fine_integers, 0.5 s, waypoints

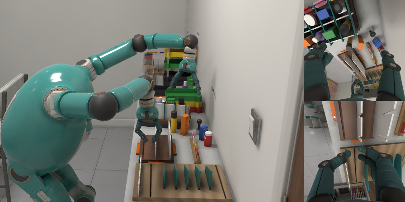R 427 -211 101, 10 1 -100, 100 0 10, 16, tips 0 -17 145, 12 16 147, -12 16 147. L 595 167 199, -8 -15 -98, 86 -51 1, 126, tips 0 75 145, 12 -74 147, -12 -74 147. Base. Camera 437 -1618 754, 0 94 -33, 100 1 2
42694,-21082,10076,21779,21730,1173,1555,0,-1661,14548,1151,1632,14709,-1152,1576,14654,59508,16703,19895,26376,15089,-2256,12610,0,7514,14544,1152,-7407,14654,-1151,-7407,14654,0,0,0

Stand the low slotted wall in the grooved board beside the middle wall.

39635,-35680,8545,21641,21794,998,1561,0,-1574,14472,1152,1644,14705,-1151,1558,14650,59502,16698,19888,26385,15093,-2249,12610,0,7514,14544,1151,-7407,14654,-1152,-7407,14654,-13,2,1
